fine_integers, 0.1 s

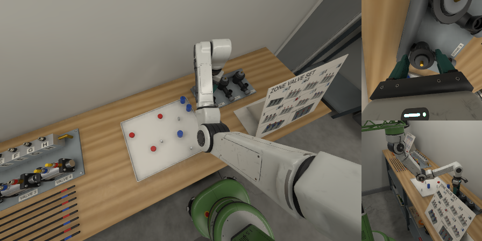R 798 -166 72, 0 0 -100, -86 -52 0, 68. Base. Head -28 68. Camera 492 168 629, 33 -18 -93, -47 -88 0
79841,-16596,7206,-27349,15421,-28,6820,0,0,0,-4895,11871

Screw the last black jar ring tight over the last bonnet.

79759,-16615,7193,-27328,15443,-23,2820,1,-4,-3,-4897,11850
